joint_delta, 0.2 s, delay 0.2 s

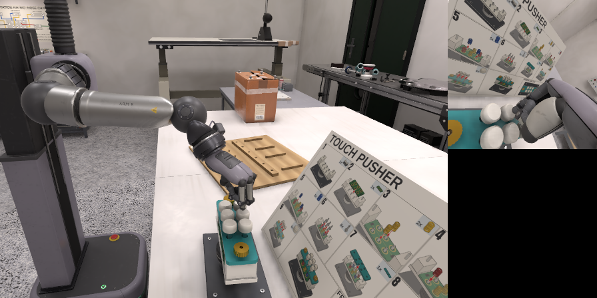R joints 122 83 55 69 -111 -52 42, 492 -613 899, 9 -5 -99, 67 -74 10, 0, tips 18 37 67, 14 41 105, 5 37 62, -8 34 55. Torso joints 684. Base. Camera 362 -1067 1220, 19 90 -39, 98 -20 2

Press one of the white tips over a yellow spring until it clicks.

R495501496501500508505500t500500500i500499500m500500500r500500500 B500500500
